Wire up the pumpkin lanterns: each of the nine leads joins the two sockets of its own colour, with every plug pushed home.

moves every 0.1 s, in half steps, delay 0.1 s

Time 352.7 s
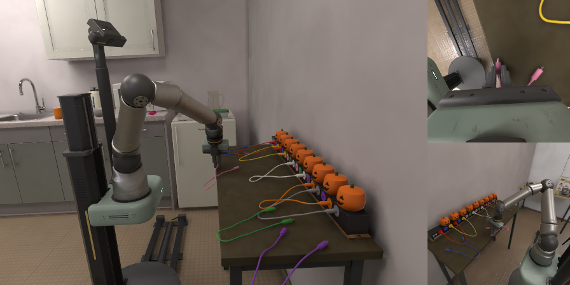C516 R499608526505596526598500481010e442514449

R499458487
R507438480500506500500
R520430470500514500500
R547448462498530501500
R574476459498544501500
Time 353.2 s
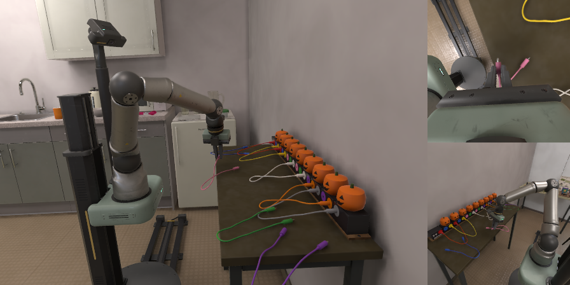C516 R502594520507596525596500473010e434512447

R589494458500552500500e518488529
R588500456500554500500e525492529
R589502458499554498500e532494532
R589502458497554499500e537496533
R588502456500554500500
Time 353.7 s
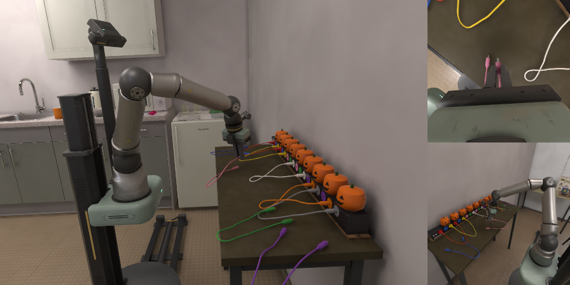C516 R526592509517597519572501430010e439509455

R588502456500554500500
R588500456497554499500
R588500456497554499500
R588502456499556498500e558524522
R587508459500552500500
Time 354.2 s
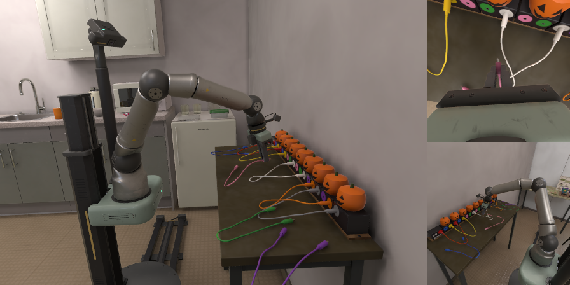C516 R550593496524597507528500404010e452512463

R578522469500540500500
R565536480500526500500
R552530490497512499500
R538520498
R520508503
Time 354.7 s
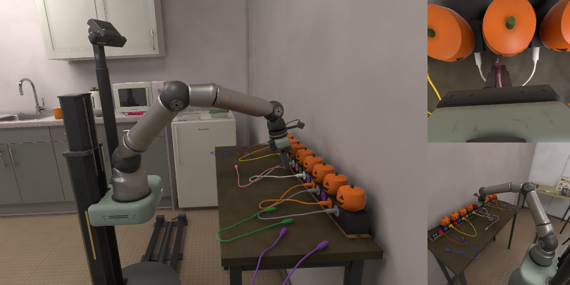C516 R568599490524597500501500400010e468521467

hold
hold
hold
R504500500502500499500
R512498502501500497500
R518500501
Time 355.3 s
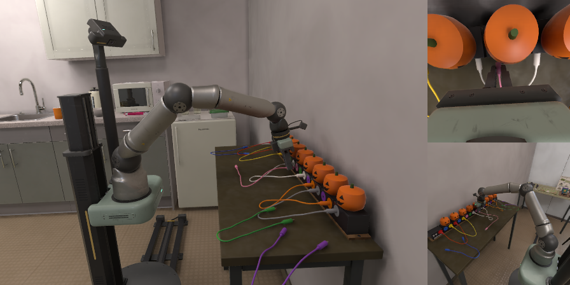C516 R570599490525597501501500400010e470524467

R522500502500500496500
R531500503501500493500
R535502501501500491500
R533502502
hold
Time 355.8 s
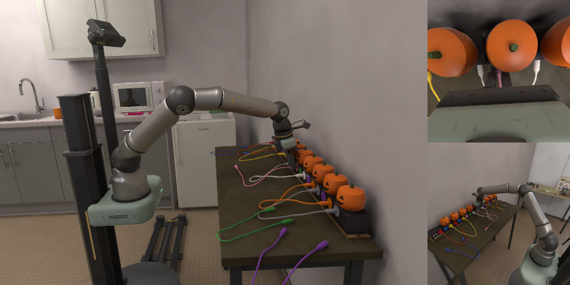C516 R573599491525597501502501400010e473526468

hold
R515502500500500496500e500504494
R502500499499500498500
R499500498
R498500501500500500500
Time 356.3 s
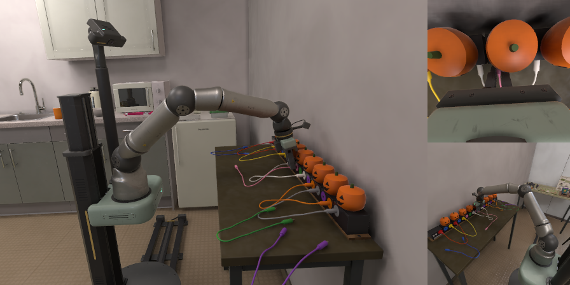C516 R573599490525597501502500400010e472526468

hold
hold
R498500501500500500515
hold
hold
hold
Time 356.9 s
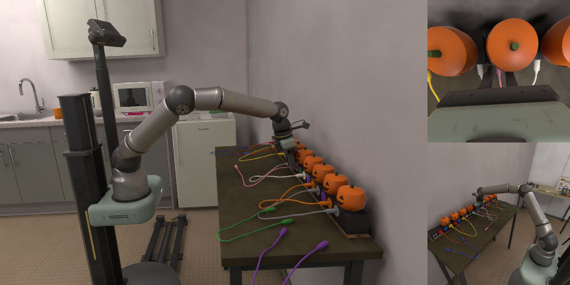C516 R573599491526597501502500400025e472525468

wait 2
R496480500
R487462501500498500500
R466458512500482500500
R447470524500462500500
R438486529500452500500
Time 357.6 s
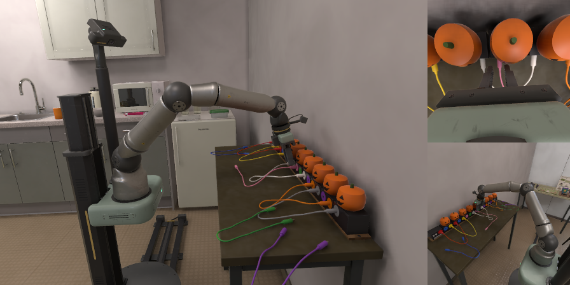C516 R570593492526597502507500400025e468521467

R435500532501448502500e461486466
R436504534501446502500e464494465
R436504534500446500500e468496468
R436506534500446500500
R435506532501446502500
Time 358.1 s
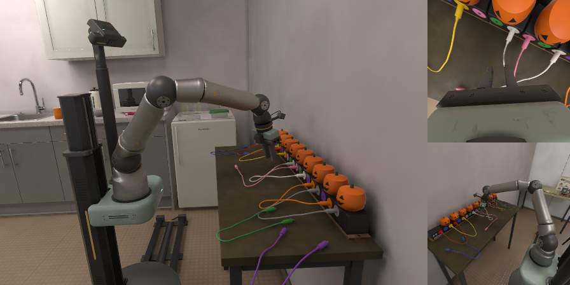C516 R552592501522597514554500416025e457517459

R435506532501446502500
R435506532500446500500
R434506533500446500500
R435506532501446502500e489516468
R437504532501448502500e494520468
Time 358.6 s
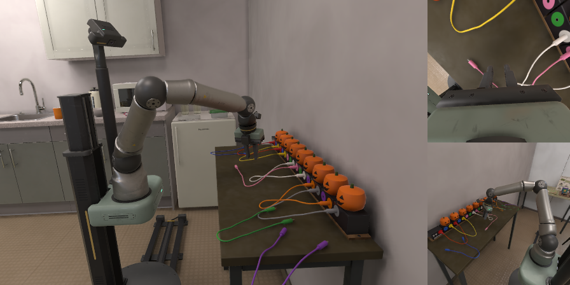C516 R534593510512597522588500453025e450517452

R442504528501452502500
R453504523500462500500
R469504515502474499500
R483500507
R496500501501498502500
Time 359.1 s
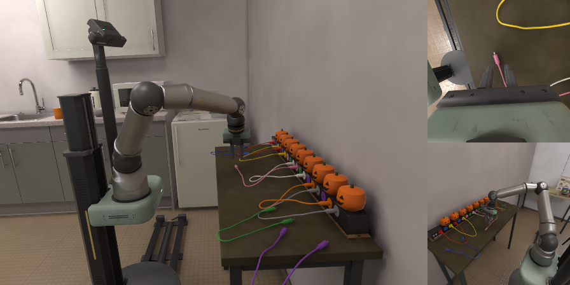C516 R520594516503597526600499491025e449521446

hold
hold
R500514504500498500500
R501532508
R501546513
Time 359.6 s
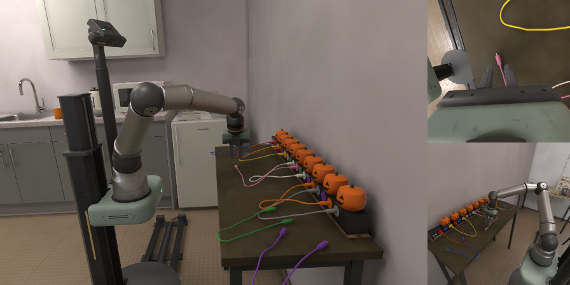C516 R520595517502596526600500493025e449521446

R502552514
R501544513
R501532508
R500516504
hold
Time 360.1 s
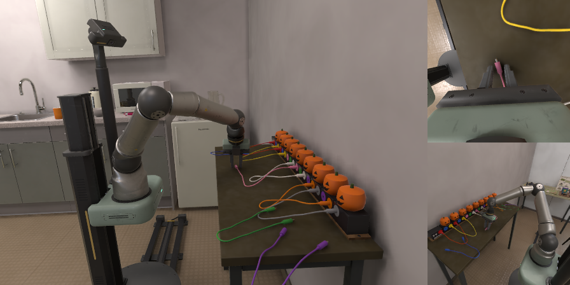C516 R520607520502596526600500493025e454524447

hold
hold
R500498500500498500475
hold
R500500500
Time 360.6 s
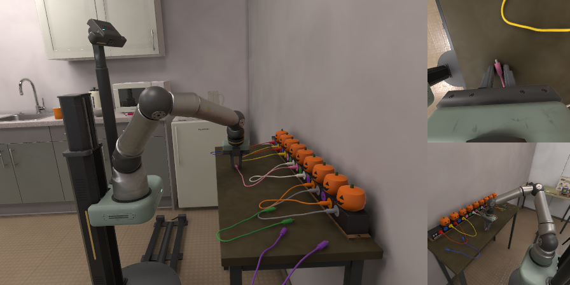C516 R520608520501596526600500494011e455524447

hold
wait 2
R500480496500502500500
R504460490500506500500e484490498
R523454488500522500500e489482509
R543460494498538501500e495476526
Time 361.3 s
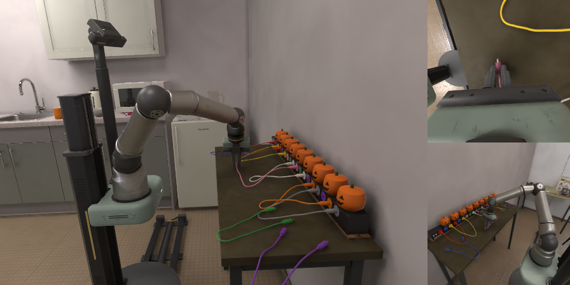C516 R520603519502596526600500492010e453523447

R555476502498548501500
R561492506500554500500
R562500505499556498500
R561502506499554498500
R559502507500554500500
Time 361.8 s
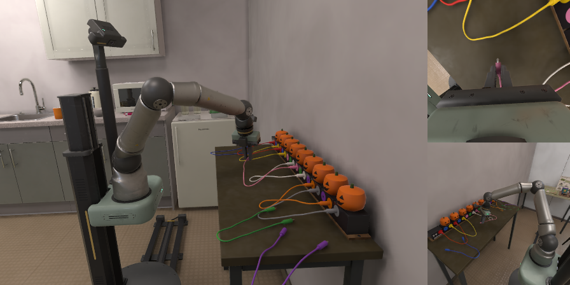C516 R535598519513597522586501449010e455517457

R558502505500554500500e529494544
R561500506499554498500e529498544
R561502506499556498500e532500547
R558502505500556500500
R557502503500554500500
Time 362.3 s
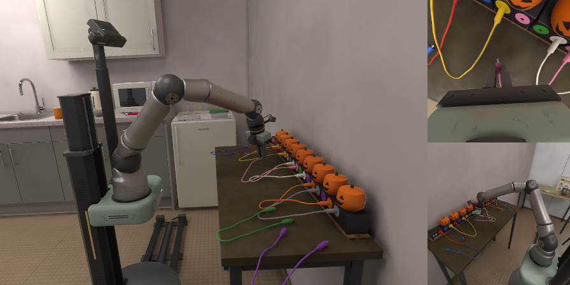C516 R551598521522597513549500413010e463516470

R558502505500554500500
R556502505498552501500
R549502504498536501500
R539502501499518498500
R523500499499508498500
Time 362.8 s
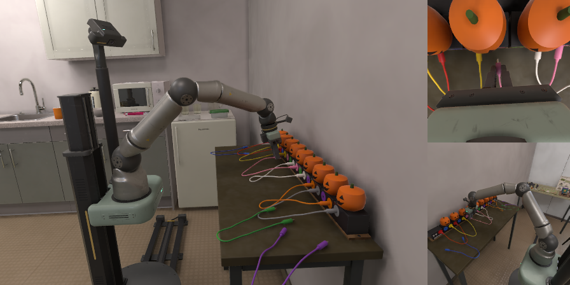C516 R566599522524597501505500400010e473520482

hold
hold
hold
R506500500
R513498499
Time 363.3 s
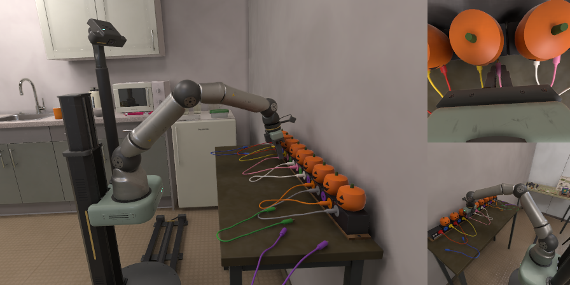C516 R569599522525597500501500400010e475522484

R517500500502500499500
R522500500501500497500
R530500499500500494500
R536502498501500491500
R536502498
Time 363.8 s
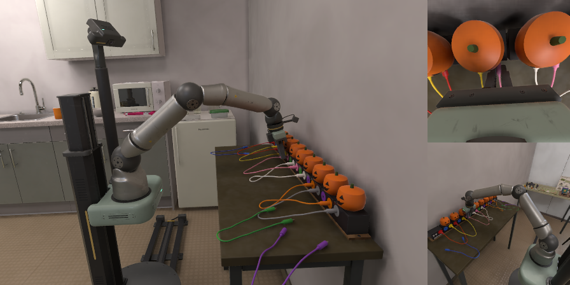C516 R572599522524597500502500400010e478524485

hold
hold
R513500499500500494500e500502494
R500500500501500497500
R498500501
